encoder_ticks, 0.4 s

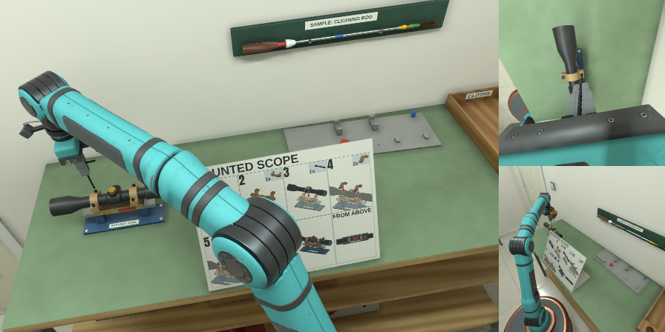R joints -44 20 66 0 94 129, 627 552 1039, 0 0 -100, 100 10 0, 4. Base. Camera -147 204 1757, 70 -6 -72, -15 -99 -7
1544,2272,2804,2046,3113,3513,4,0,0,2048

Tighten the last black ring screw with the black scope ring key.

1544,2273,2777,2051,3138,3351,4,0,0,2048
